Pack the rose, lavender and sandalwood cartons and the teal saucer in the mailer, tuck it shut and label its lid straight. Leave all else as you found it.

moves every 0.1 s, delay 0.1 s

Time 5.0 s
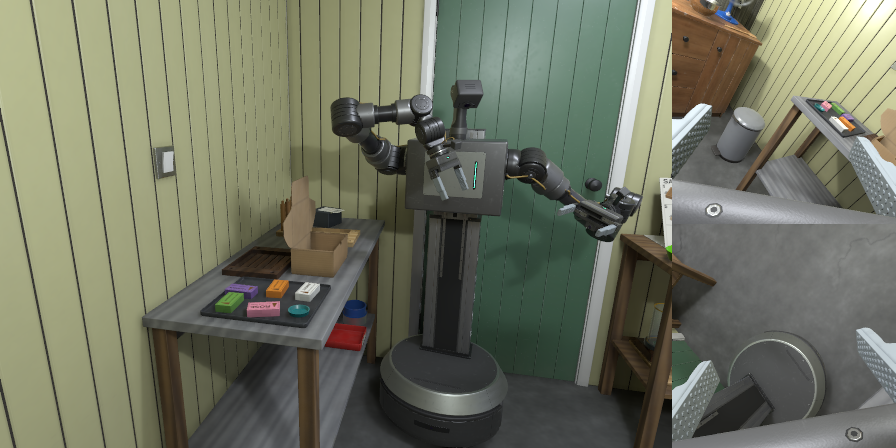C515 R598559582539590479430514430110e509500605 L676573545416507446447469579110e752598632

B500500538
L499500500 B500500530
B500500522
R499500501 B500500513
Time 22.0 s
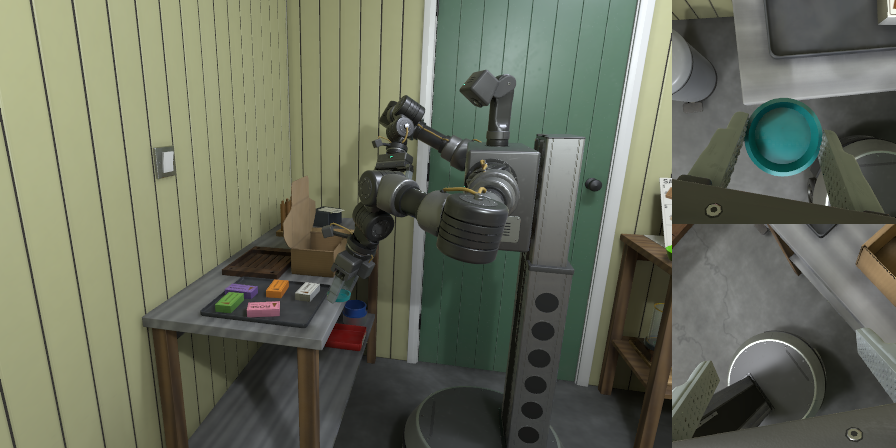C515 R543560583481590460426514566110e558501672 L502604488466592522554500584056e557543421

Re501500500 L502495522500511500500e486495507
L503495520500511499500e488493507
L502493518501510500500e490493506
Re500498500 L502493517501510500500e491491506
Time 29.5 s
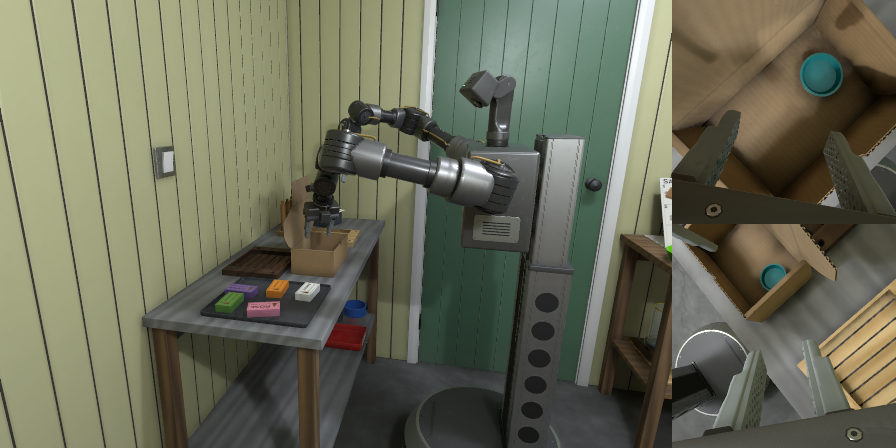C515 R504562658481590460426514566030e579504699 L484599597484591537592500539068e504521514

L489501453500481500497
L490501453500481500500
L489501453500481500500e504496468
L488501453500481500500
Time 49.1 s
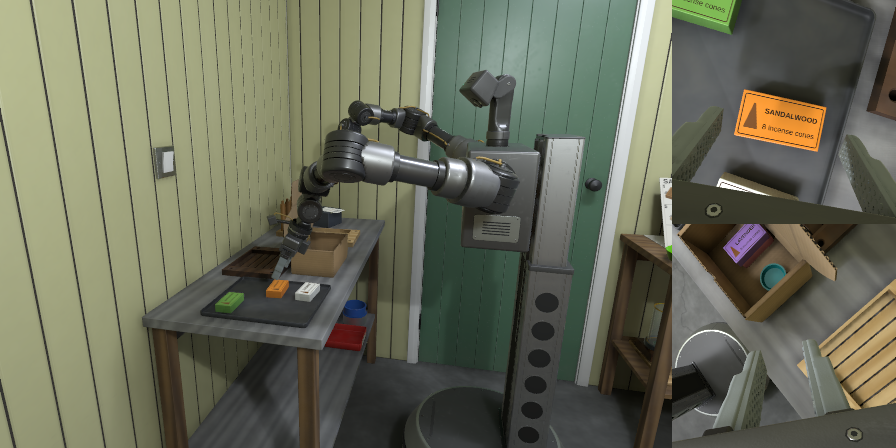C515 R504562658481590460426514566030e579504700 L459611546458590506515500599094e506521490

L495527500e496514507
L494525501e496514508
L496522501
L497517500
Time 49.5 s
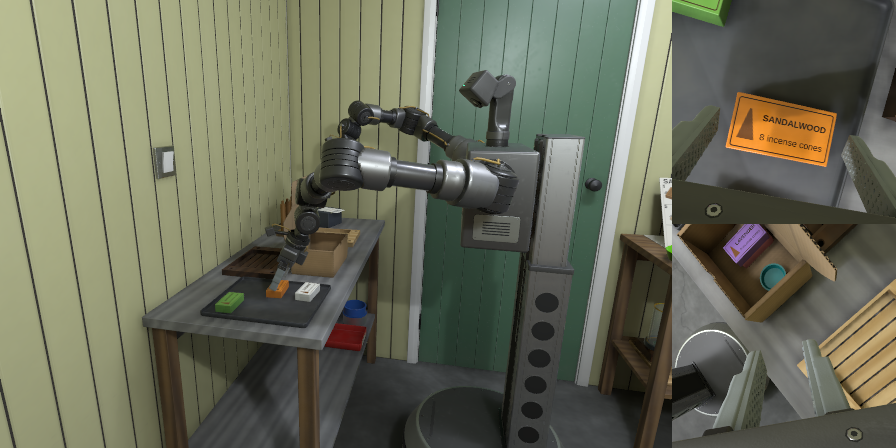C515 R504562658481590460426514566030e579504700 L457621546458591506515500599099e504526492

L498510500
hold
hold
L501499500500500500480
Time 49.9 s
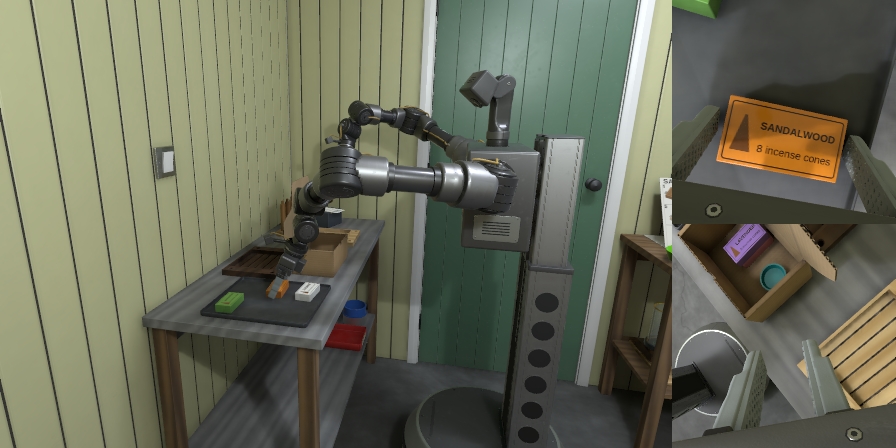C515 R504562658481590460426514566030e579504700 L456626546458591506515500599099e503530493

hold
hold
hold
hold
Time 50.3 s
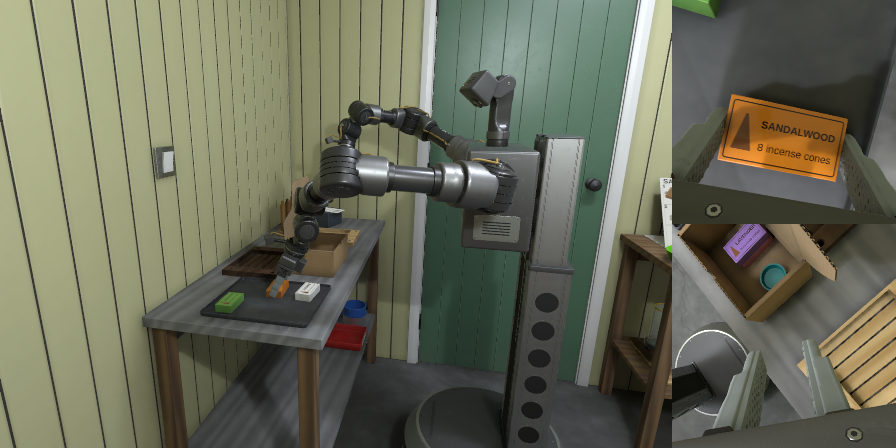C515 R504562658481590460426514566030e579504700 L456625546458591506515500599084e503530493

hold
L500500500500500500494
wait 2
L502489500
L505477501
L510466507
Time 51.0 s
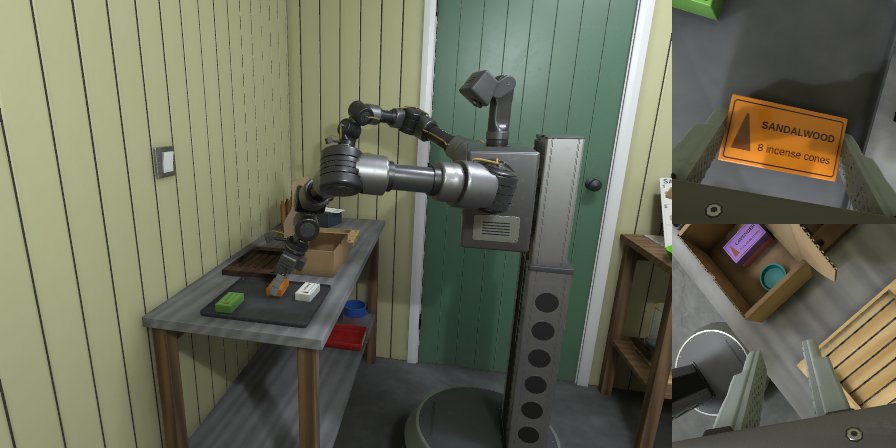C515 R504562658481590460426514566030e579504700 L456623546458591506515500599083e504529493

L516462515
L520465527499501500500
L522471536499502500500e503476529
L523475541
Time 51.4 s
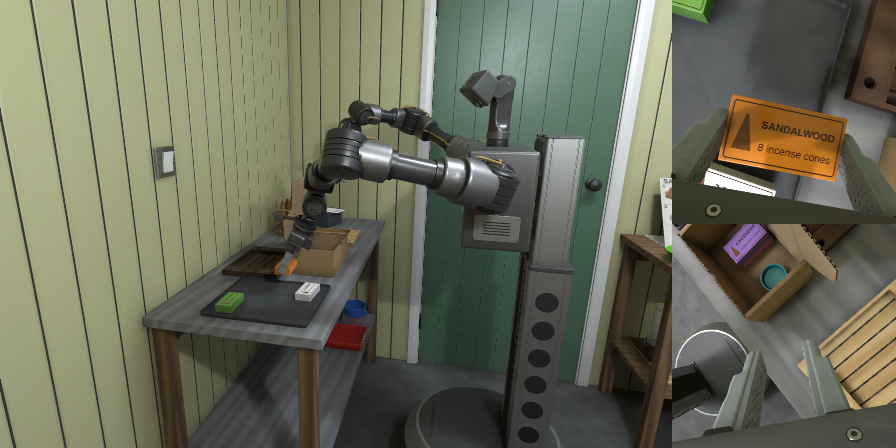C515 R504562658481590460426514566030e579504700 L463608554458590507516500599083e505520495

L523477541500502500500
L523481543500502500500
L523487545500502500500
L521493547500502500500
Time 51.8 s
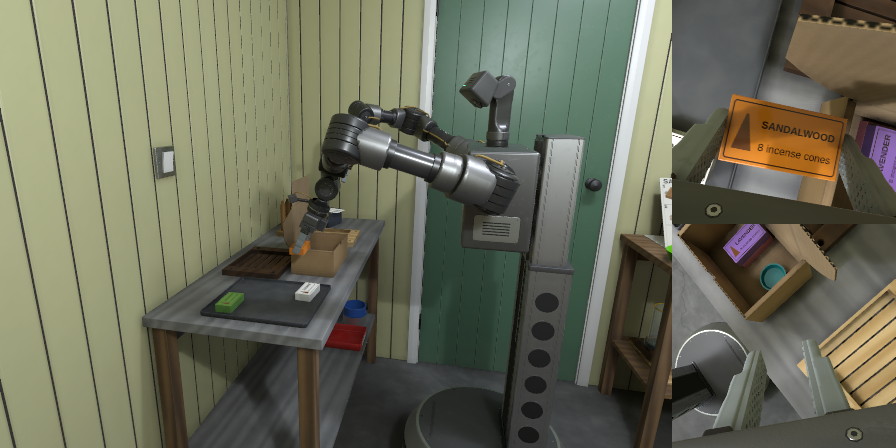C515 R504562658481590460426514566030e579504699 L473600572458590507518501598083e506512510

L520498549500503500500e507497545
L519502548500503500500e508501545
L517503544500503500500e509503541
L513504534e508504531
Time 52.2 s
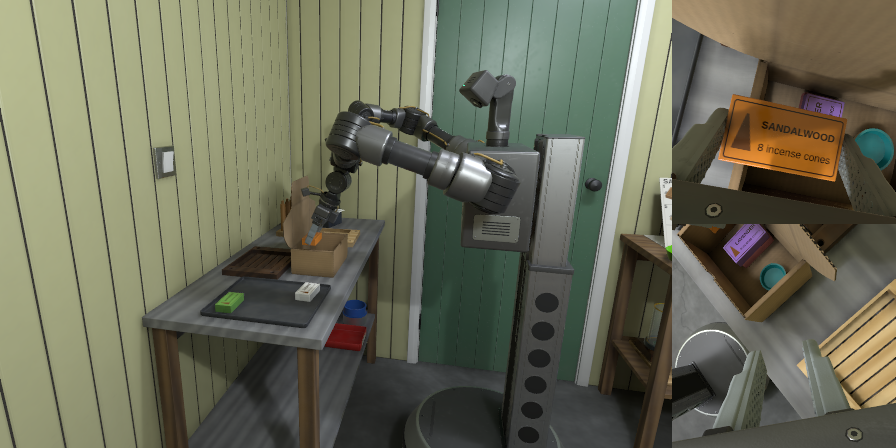C515 R504562659481590460426514566030e579504699 L481599592458590509522501598083e509511529

L510503524501501500500
L505501512
L502500504
hold
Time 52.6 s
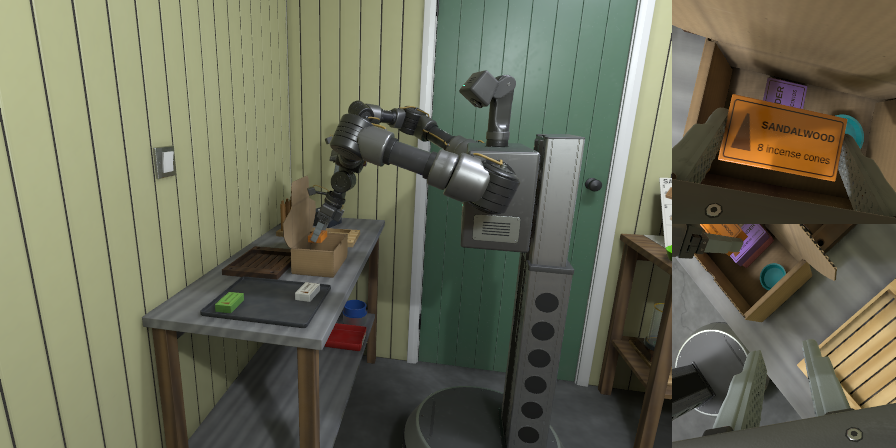C515 R504562659481590460426514566030e579504699 L484600601458590510523500597083e512513539

hold
hold
L498509500
L496518500
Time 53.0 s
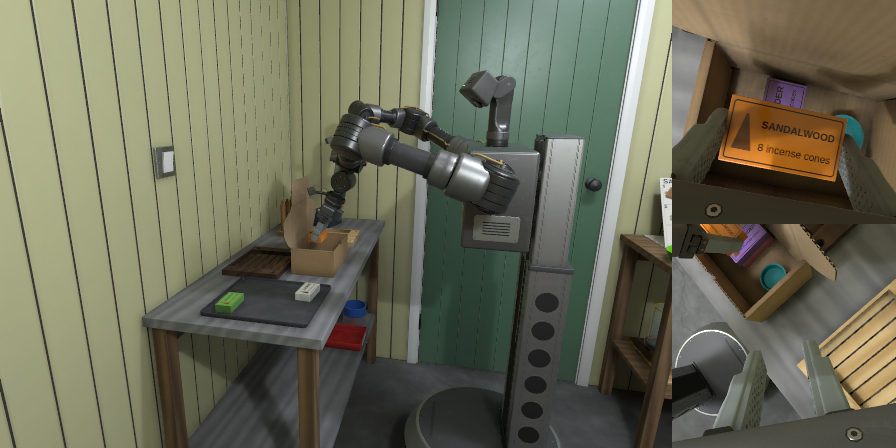C515 R504562658481590460426514566030e579504699 L484600601458590510523500597083e512513539

L495525500
L495526501
L496522501
L497517500
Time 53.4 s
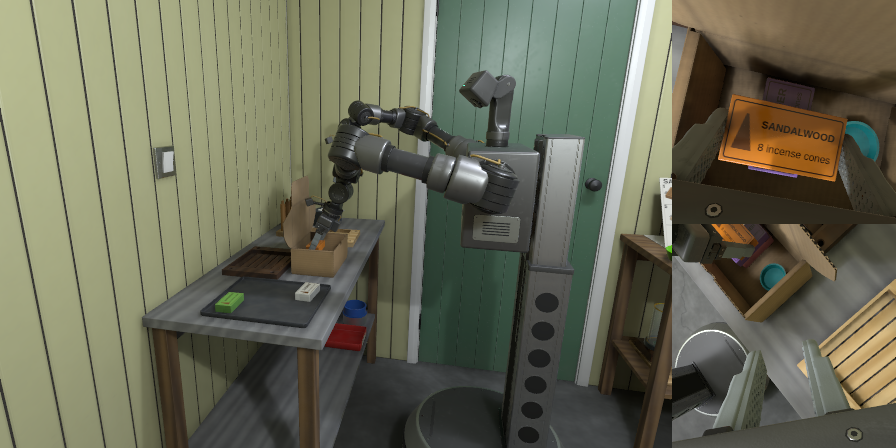C515 R504562658481590460426514566030e579504700 L482611601459591510523500597083e510519540

L499509500
L499505501500500500512
hold
hold
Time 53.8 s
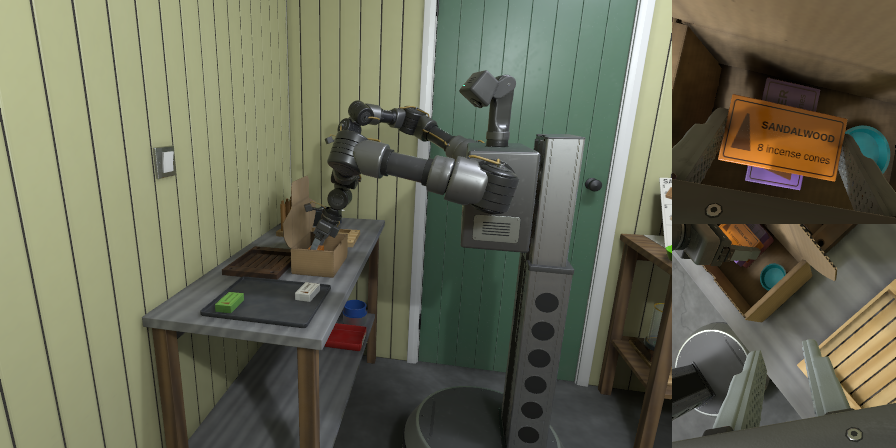C515 R504562658481590460426514566030e579504700 L481615601459591510523500597087e510523541

hold
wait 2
R498501499501499500500 L503487499
R496502499501497500500 L505473498500501500496
R495502498501496500500 L506462494500505501500
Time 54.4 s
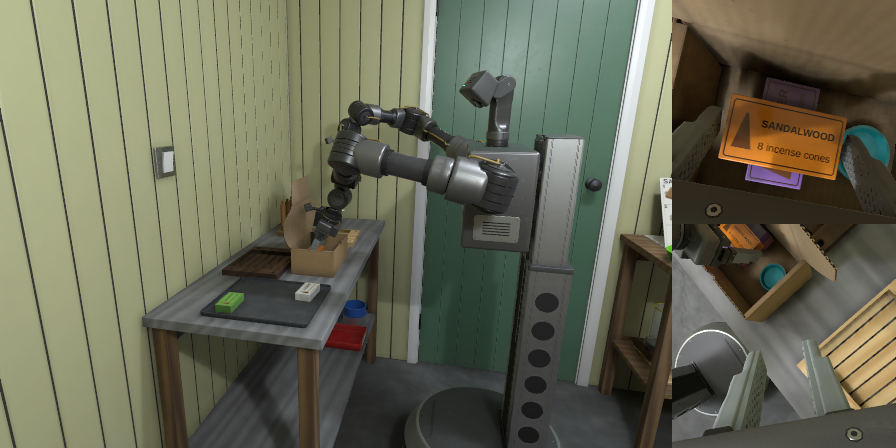C515 R503562658481590460426514566030e578504699 L482613601459591510523500597095e510522540

R494502497502496500500 L505460489500509500489e502468478
R493503497503496501500 L501472486500513500500
R491504497503495501500 L497486484500517500492
R490505497503494500500 L495496483500519499500
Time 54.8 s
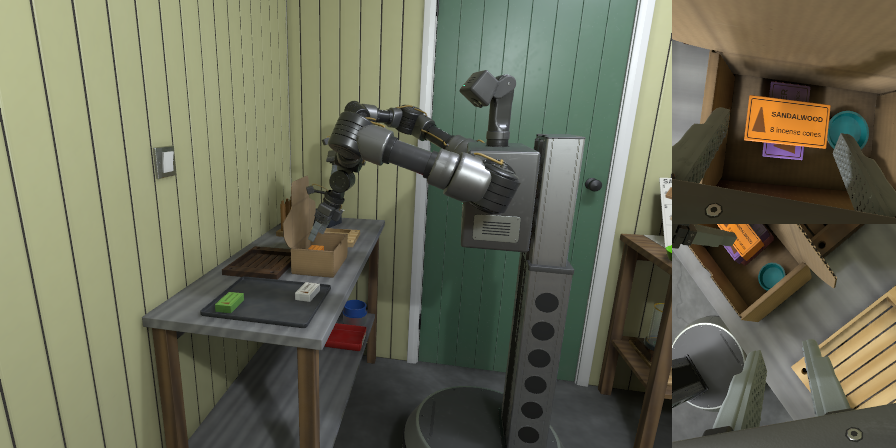C515 R501563658483591462422512562030e575503696 L483598597459590515535500594084e510511532

R489505497503494500500 L493497482500520499493
R489505496504494500500 L494497482500520500500
R489504496504494501500 L496496482500520500492
R489505497503493501500 L496496482500520500500
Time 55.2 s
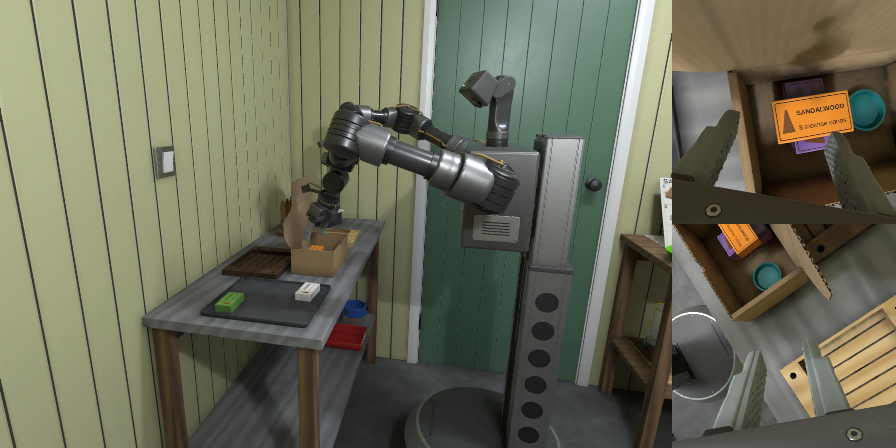C515 R496565656486593465417509555030e569502689 L481597590465590525560500580069e507510516

R489505497503493500500 L495497482500519500493
R489506497504493500500 L494497483500519500500
R489505496504494500500 L495496483501520500493
R489505496503494501500 L495495482501520500500e503499472
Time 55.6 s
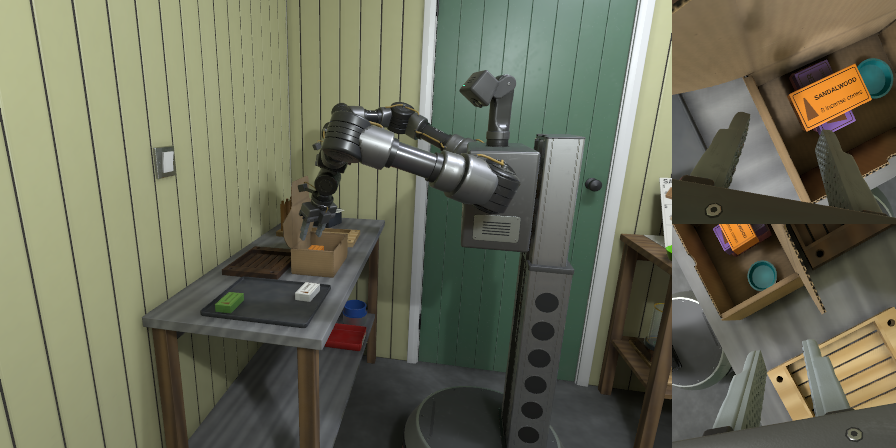C515 R492567655489594468412506547030e564501681 L479595583473590534580501561054e507511502

R489505496503493501500 L494495482500519500493
R489506497504493500500 L493495483500519500500
R489505498504494500500 L492495483500520499495
R489505497503494501500 L490495483500520499500
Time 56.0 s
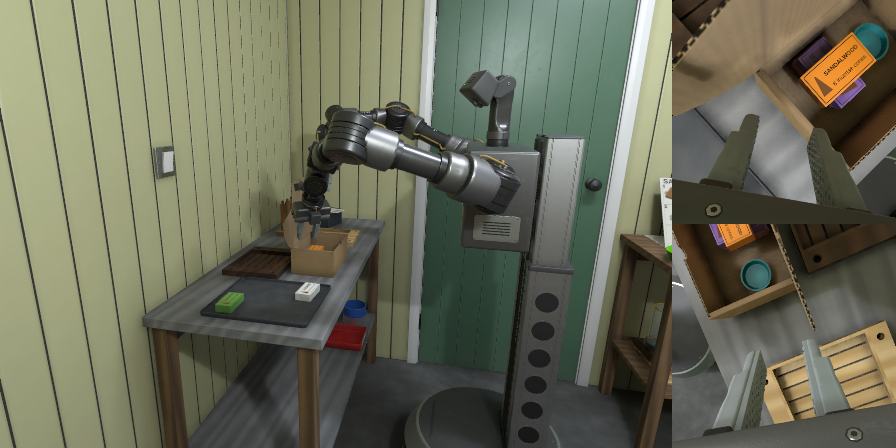C515 R487570654492596472408504538030e558501673 L477593576484590540594501535040e508511492

R490504497503494501500 L488494483500520500496
R491504498503494501500 L486493485500520500500
R492503498503495500500 L482492485500520500500
R493503498502496500500 L475490487500519500500
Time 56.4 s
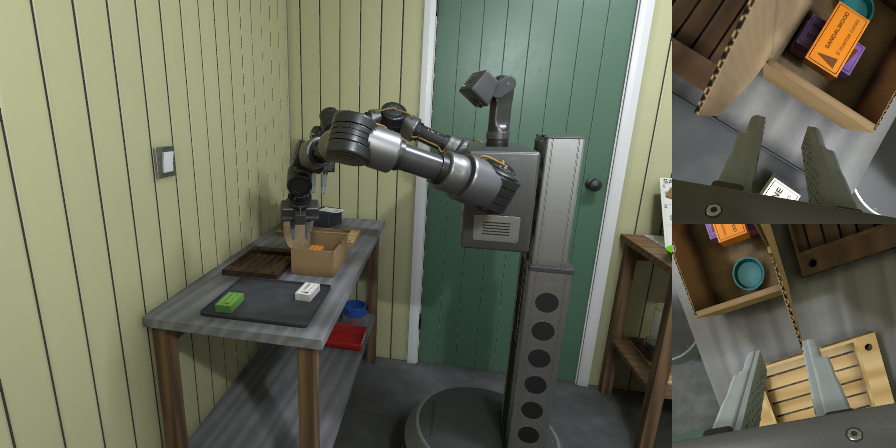C515 R483571652493597475405501530030e554503665 L472591569497590543600500507031e509511488

R494503498502497500500 L471489490500517500500
R495503499502497500500 L473489493500514501500
R497502500 L480492495500511501500
R499500500 L490496497
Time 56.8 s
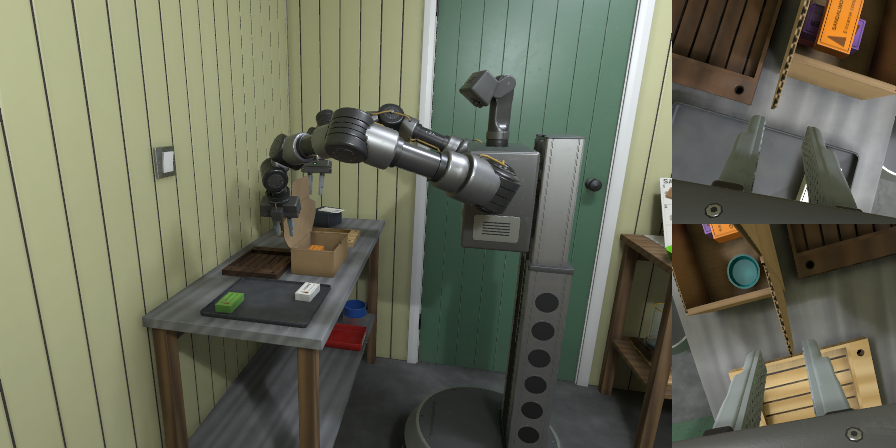C515 R480573651495597478403501525030e551504658 L461587564508590543598500482031e508509496

L497499499
R500499499
hold
hold
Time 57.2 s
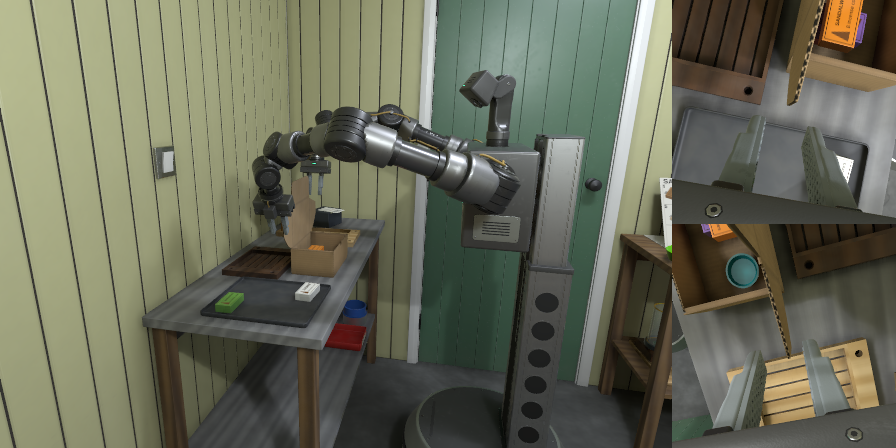C515 R480573651495597478403500525030e550504658 L458585563509590542597501477031e508509499

R499511498 L502505508
R499521496500499501500 L504511517
R499526495 L505514521
R498523496 L505513520
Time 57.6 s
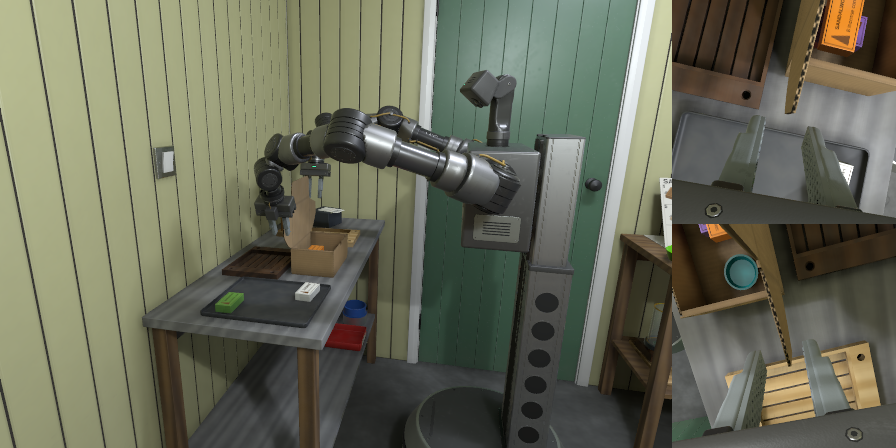C515 R480577650495597478403500524030e550506659 L459588566509590542597501477031e507510500

R499514497 L503507511
L502503503500500500500
hold
R501499499500500500470 L501500500500500500469
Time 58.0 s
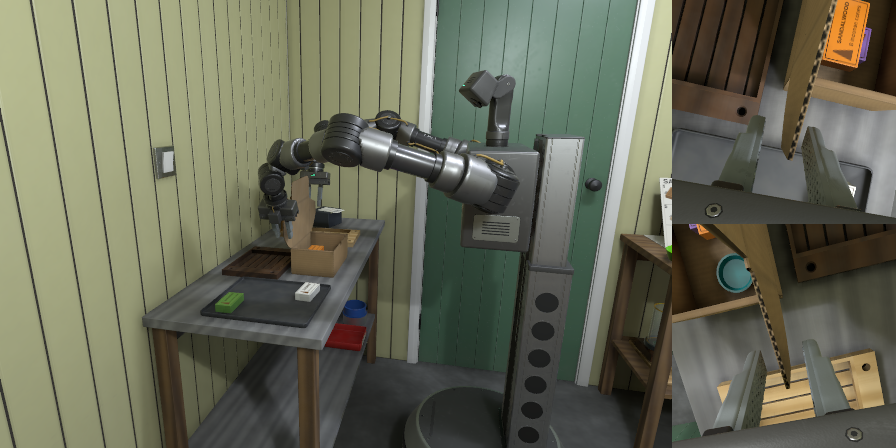C515 R479583649494597478403500524030e549510661 L460591571509590542597500477031e506513504

hold
hold
hold
R500499500
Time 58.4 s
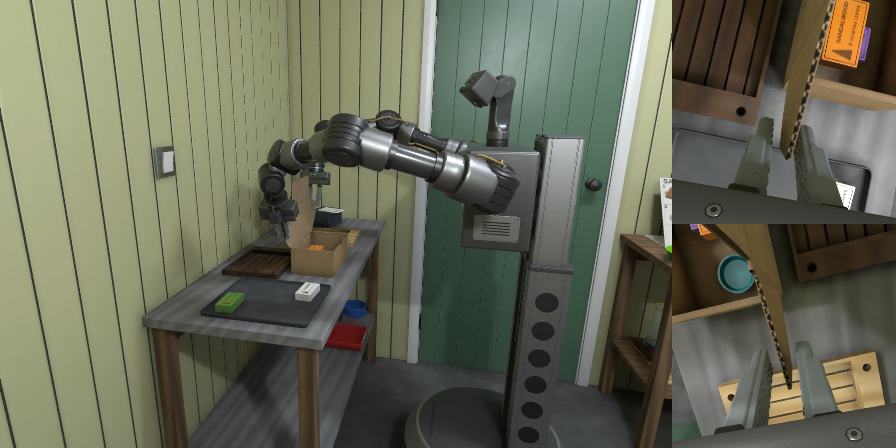C515 R479583649494597478403500524013e549510661 L460591571509590542597500478011e506513504

L500499500
hold
hold
hold
hold
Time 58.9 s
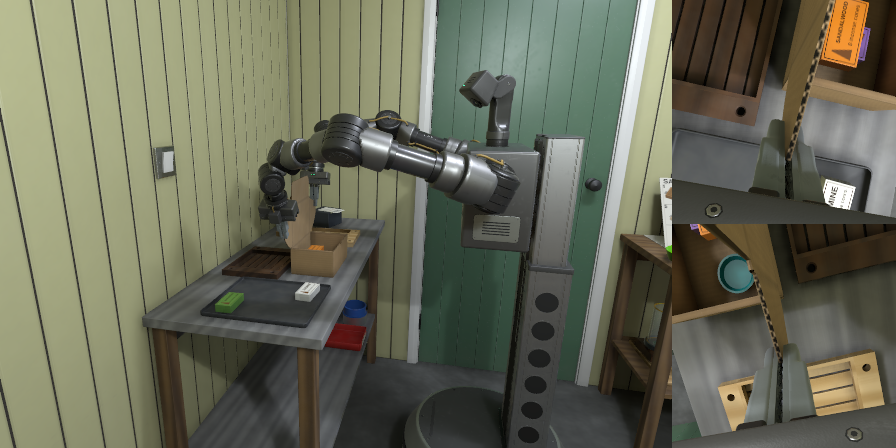C515 R479583649494597478403500524002e549510661 L460591571510590542597500477002e506513504

R501499500
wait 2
R503499499500504500500 L503499499500496500500
R505500498500509500500 L506499499500491500500
R508500497500514501500 L509499499500486501500
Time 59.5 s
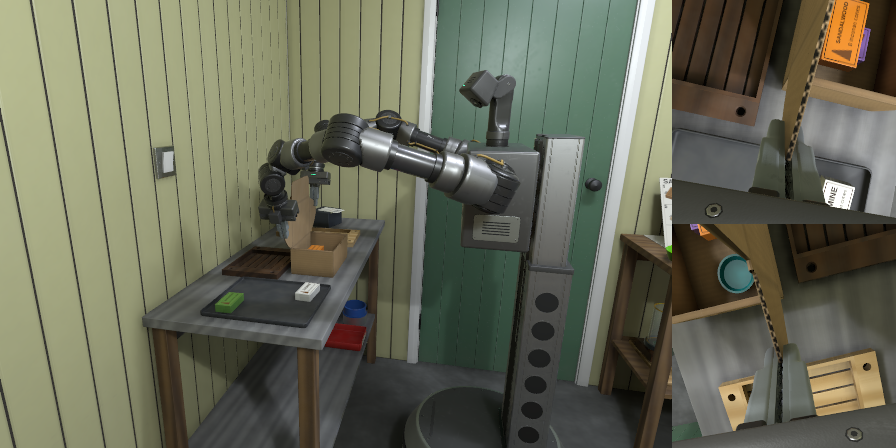C515 R479583649494597478403500526002e550509662 L460591571509590542598500479002e506513503

R510499496500518501500 L512499499500483501500
R511499495500519501500 L513499500501481501500
R510499494499519501500 L512500500501481501500
R509500493499519502500 L512500501501481501500
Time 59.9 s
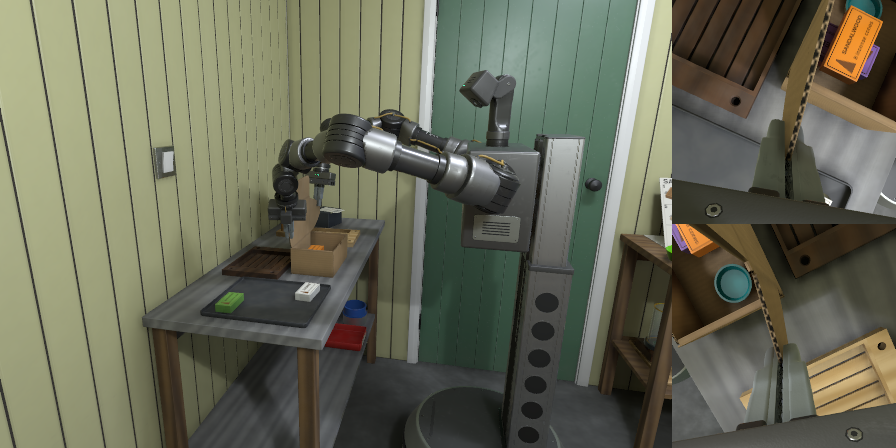C515 R483583648488598481412498548002e554508671 L465591571497590543600502503002e507513494

R509500493499520502500 L512500502501481500500
R508500493499519501500 L512500503501481500500
R508501493499519501500 L512500504501480500500
R507501492499519501500 L512501505501481500500
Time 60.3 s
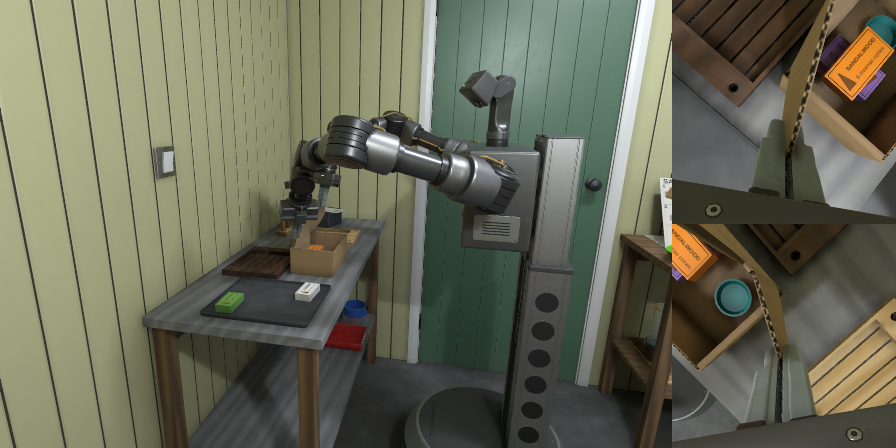C515 R487583645481597486429497570002e557509678 L469591572484589542595503530002e508513489

R507501491499520502500 L512501506501481501500
R507501491499520502500 L511501506501481501500
R507501491499519502500 L511500507501481500500
R506501491498519501500e500495496 L510501507501481500500
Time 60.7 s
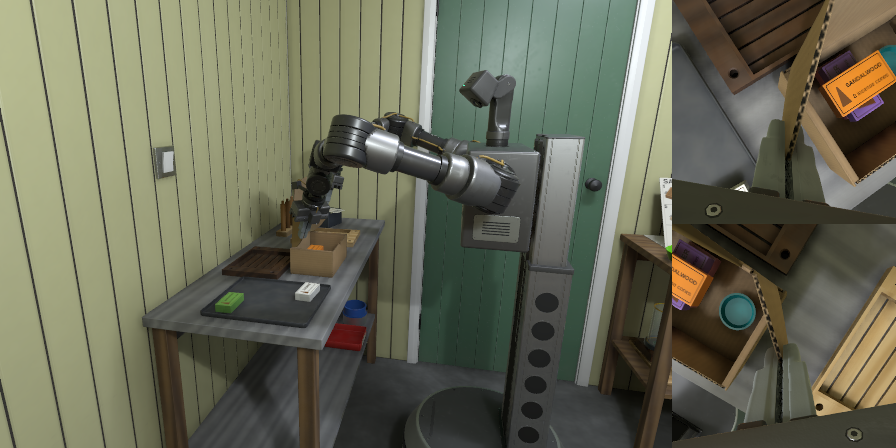C515 R489584642475596491452496588002e558510680 L474592574471588537583504556002e508512491

R504501490498519501500 L510501508501481500500
R504500489499520502500e498494492 L509501508502481500500
R503500490499519502500e498491490 L509500509502481501500
R503501490499519502500e497491489 L508501509501481501500
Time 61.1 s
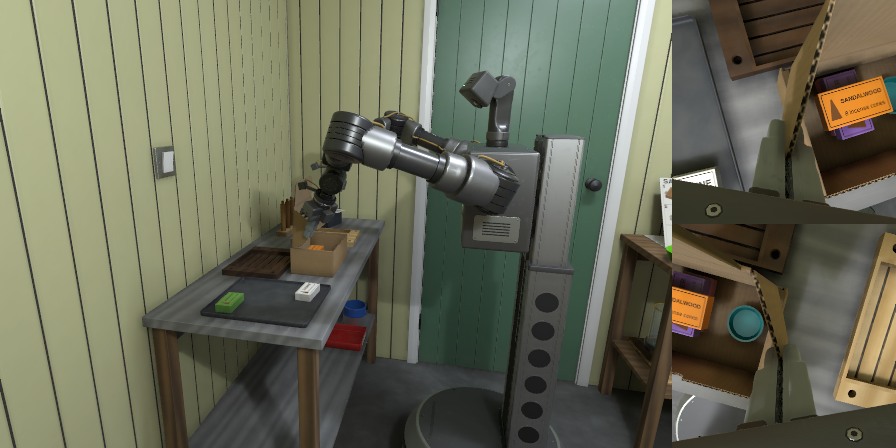C515 R491584638472596497479497598002e558508678 L478592577461587529564503577002e507510499

R503501490499519502500 L508501510502481501500
R502501490499519503500e495497488 L507501510502481501500
R501502490499519503500e496492485 L506502510502481502500
R502503490499518506500e497493487 L506503510503482504500
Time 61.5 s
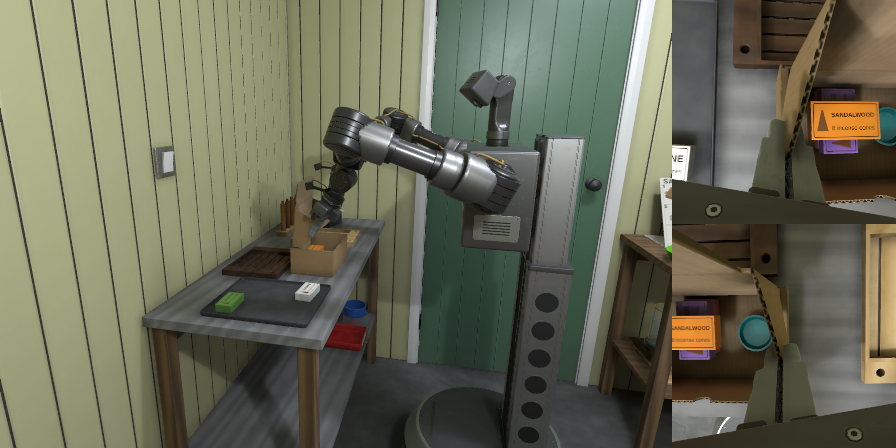C515 R492584634469595504506498600002e556506673 L481593581452586519540501592002e508508512

R504504490500516508500e497498491 L506505508504484506500e509493537
R508509493502510513500e498502498 L507509504504490511500e510492535
R510511497504502516500 L507511499504497515500e508498531
R511513499505497517500 L506512496503503517500e505507528
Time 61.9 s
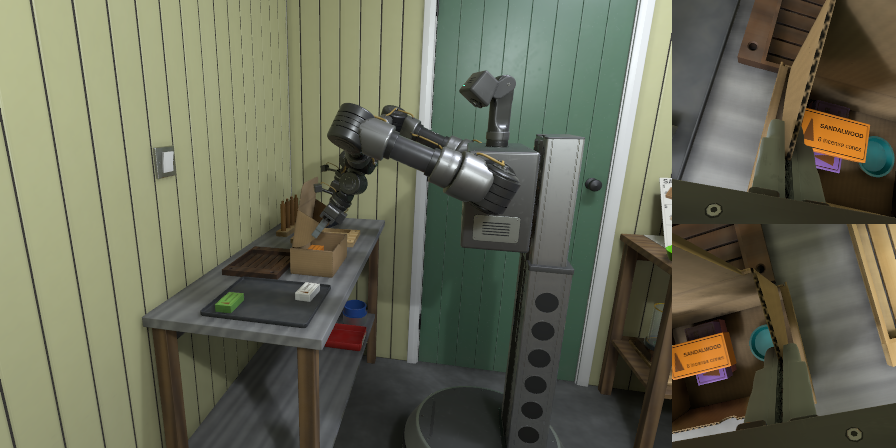C515 R494587630459591511528501596002e555504669 L483595584440579513519499598002e511506527

R511513500506496516500 L505512495502505517500e507508532
R509511501505496512500 L503511496501504513500e509506532
R506508501504496508500 L502507498500503509500e510503528
R503504500502498504500 L501503499500501505500
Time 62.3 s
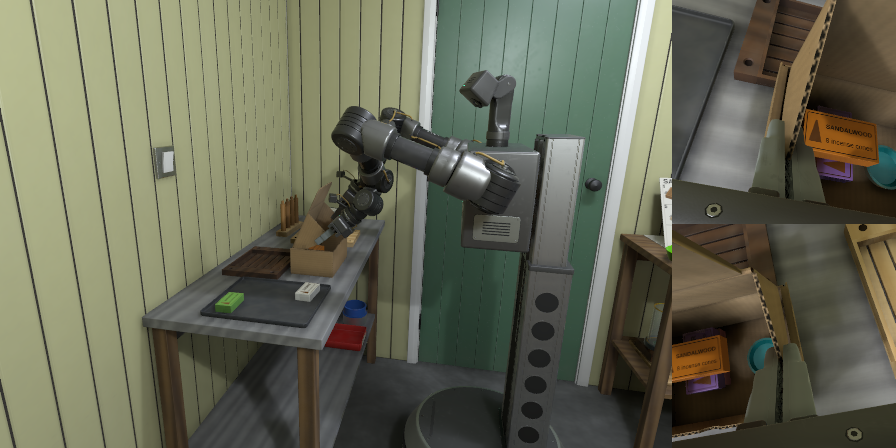C515 R498591630439578515523499597002e554507670 L485600582425563519525500597002e514508539

L501501499
hold
hold
hold
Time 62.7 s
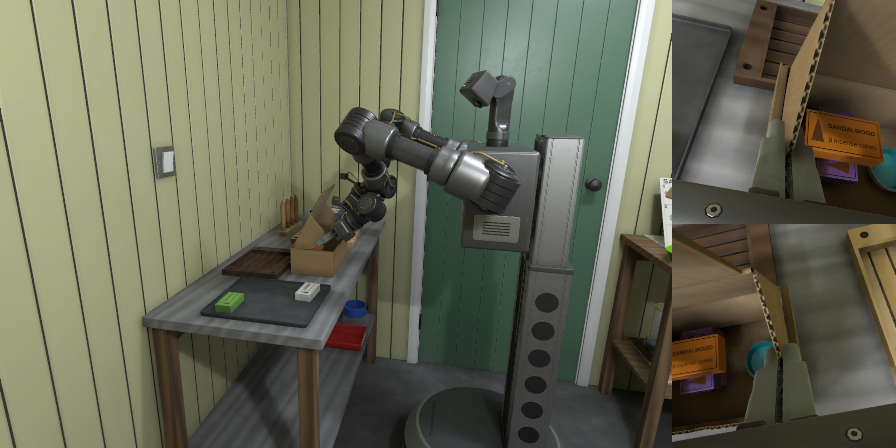C515 R499592630436575515521498598002e553507669 L485601582422559520526501597002e515509543

R500500500500500500526
hold
hold
hold
hold
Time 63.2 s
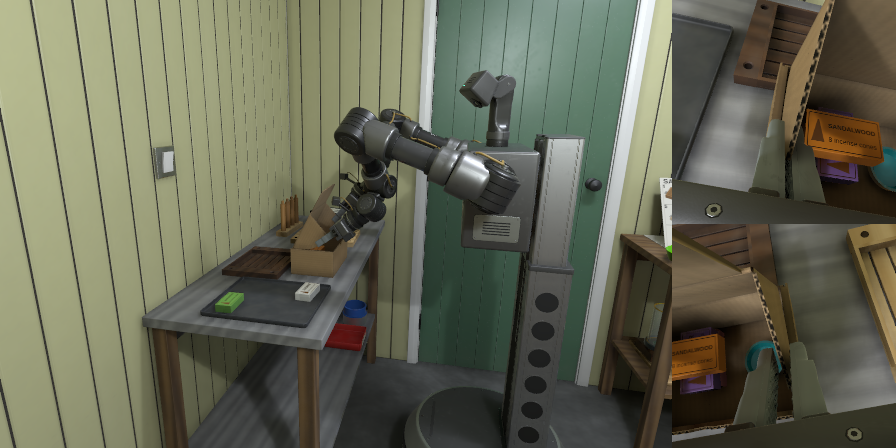C515 R499593630436576515521498598019e553508669 L485601582422560520526501597002e515509543

hold
R503497500500498500500
R506493499500493500500
R510488498500488500500
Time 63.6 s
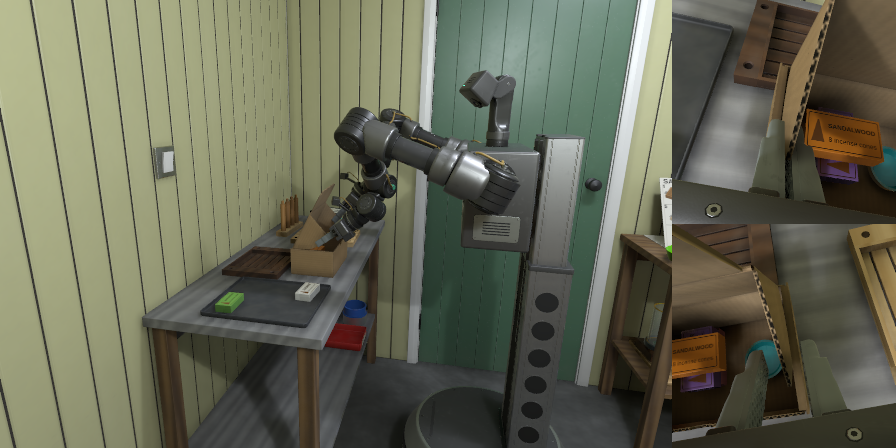C515 R499592630436576514519498598028e554507670 L485601582422560520526501597002e515509543

R514483498500484500500
R513478501500481499489
R509474509500480498500
R505472516501480496472
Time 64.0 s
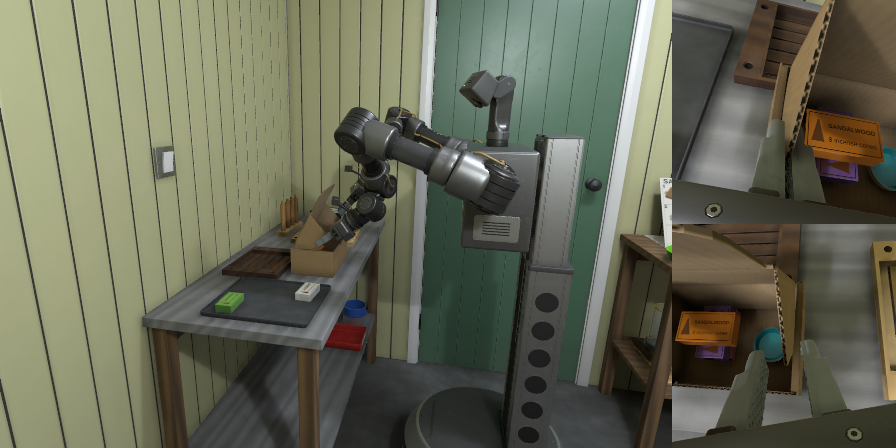C515 R504584630435576499495498600026e561505682 L485601582422560520526501597002e515509543

R502469519501480495500
R496466516501480495500
R489464509501481495500e521490513
R481459501501481495500e508484497
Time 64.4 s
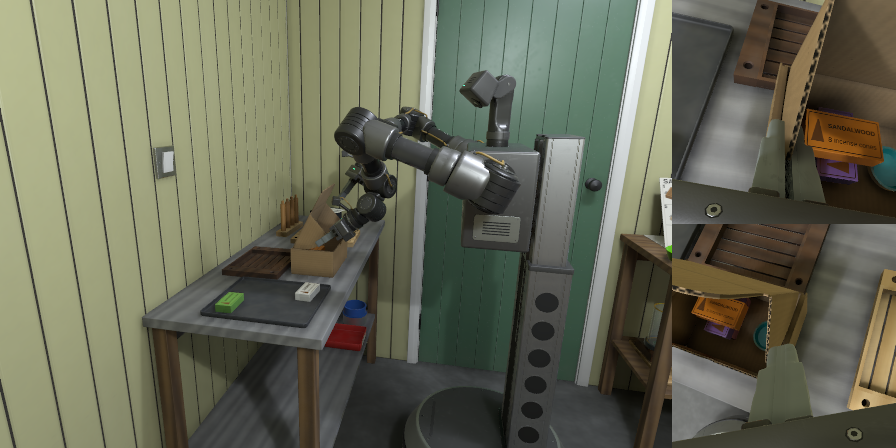C515 R504571637443580482467498595000e576505698 L485601582422560520526501597002e515509543

R475458493501481494500e496481484
R473464479501483495500
R475478463501487497500
R480493451501492499500
